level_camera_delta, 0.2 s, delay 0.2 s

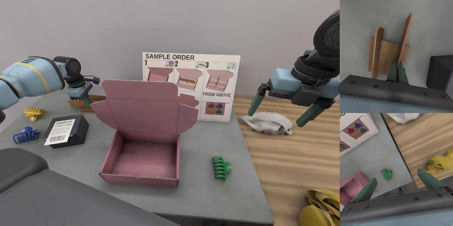R 288 273 253, 0 100 0, 95 0 -32, 110. L -410 470 518, 0 100 0, -9 0 -100, 3. Base. Head 19 46. Camera 1340, 0 72 70, 100 0 0

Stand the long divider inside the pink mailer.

L500480500500500500497 B500500500
